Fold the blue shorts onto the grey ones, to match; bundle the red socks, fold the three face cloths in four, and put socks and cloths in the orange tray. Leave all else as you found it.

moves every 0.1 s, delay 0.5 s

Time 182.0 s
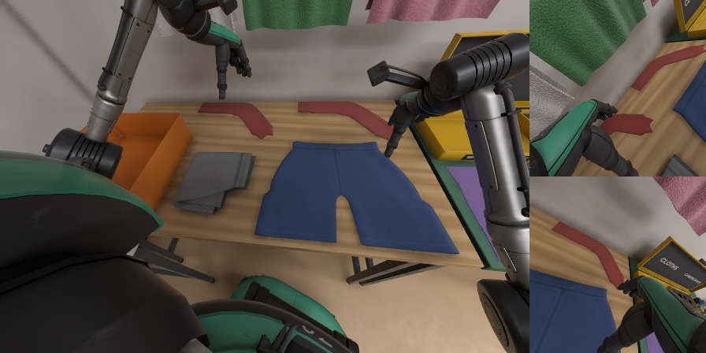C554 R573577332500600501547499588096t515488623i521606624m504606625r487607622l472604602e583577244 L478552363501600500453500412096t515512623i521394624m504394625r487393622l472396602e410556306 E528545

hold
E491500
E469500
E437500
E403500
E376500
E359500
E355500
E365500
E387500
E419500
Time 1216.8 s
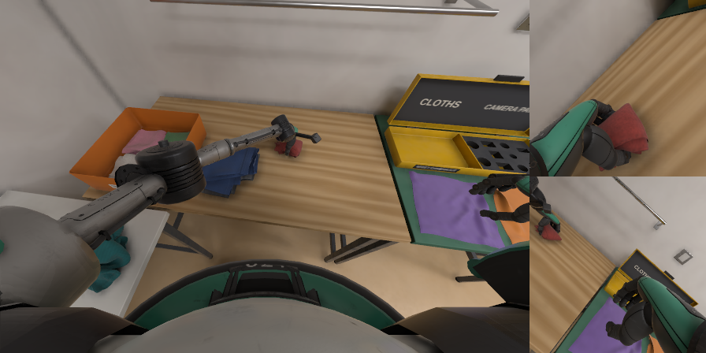C557 R627592292500597526500474597035t515522624i521572626m504572625r488572622l472574609e611488206 L528637375501600503468503405044t515483625i521423626m504425626r487424622l473421609e460564294 E500554

Lt501491499i500505499m500503500r500503500
Lt500497500m500502500r500503500l500503500
Lt499501500
Lt499502500m500502500r500503500l500503500
Li500501500
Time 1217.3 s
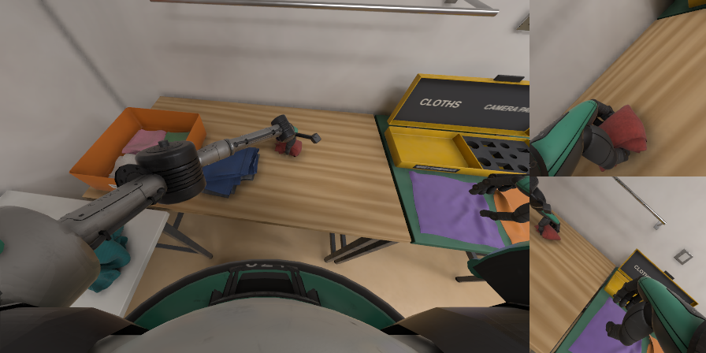C557 R627592292500597526500474597035t515522624i521572626m504572625r488572622l472574609e611488206 L528637374501600503468503405029t516474623i521431625m504429625r487432622l473430609e460564294 E500554

Lt500501501i500500501l500502500
Lt500501501
hold
Li500501500r500502500l500501500
Lt500499500l500502500
hold
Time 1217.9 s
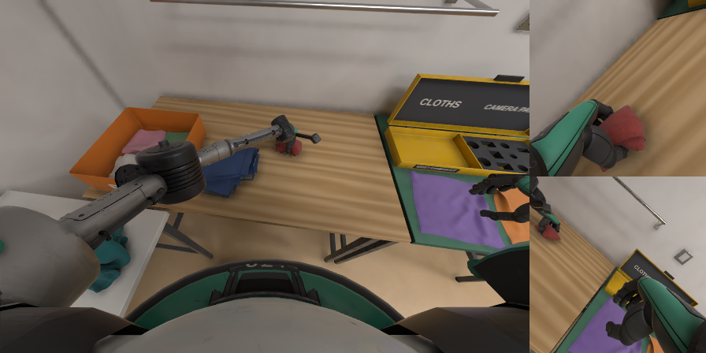C557 R627592292500597526500474597035t515522624i521572626m504572625r488572622l472574609e611488206 L528637374501600503468503405029t515476624i521432625m504432625r487436622l473434609e460564294 E500554

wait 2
Lt500495499i500503499m500502500
Lt500493499i500504499
Li500504499m500502500
Lt500495499i500504500m500502500r500501500
Lt500496499m500502500r500502500l500501500
Lt500496499m500502500
Lt500496499i500504499l500502500
Lm500502499r500502500
L500499500
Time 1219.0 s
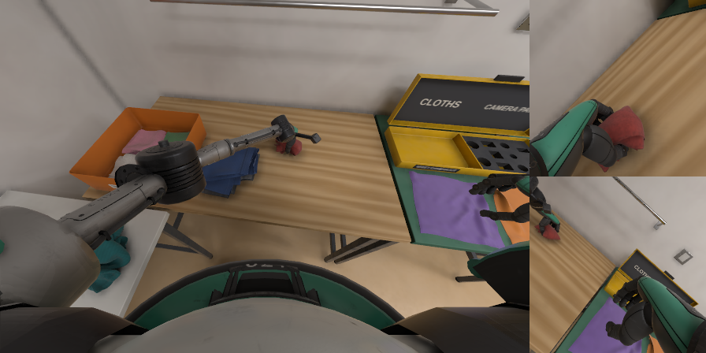C557 R627592292500597526500474597035t515522624i521572626m504572625r488572622l472574609e611488206 L528637375501600503468503405022t515471624i521435625m504434625r487438622l473436609e460564294 E500554

L500497500t500496500m500502500
L500494500
L500491500l500501500
L499490500t500495499i500504500m500502500r500502499l500502500
L499490500
L499490500t500495499l500502500e495493504
L501488499t500496499r500502500l500502500e494492505
L500486499t500497500
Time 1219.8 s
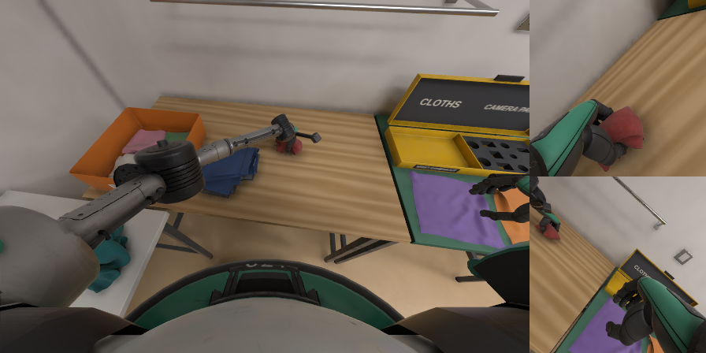C557 R627592292500597526500474597035t515522624i521572626m504572625r488572622l472574609e611488206 L528636374501600503468503405018t515470624i521437625m504437625r487440622l473438609e459564295 E500554

L500486499t500498500
L500484500t500499500i500502500
L500485500m500501500r500501500l500501500
L499489500
hold
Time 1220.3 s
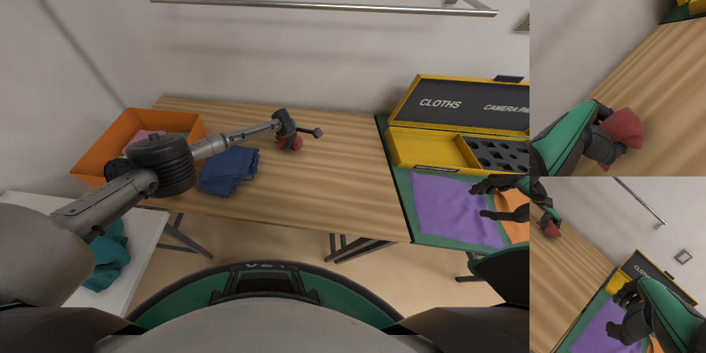C557 R627592292500597526500474597035t515522624i521572626m504572625r488572622l472574609e611488206 L528630374501600503468503405016t515469624i521438625m504438625r487442622l473441609e455561297 E500554

Lr500501500l500501500
hold
Lt500498500
hold
hold
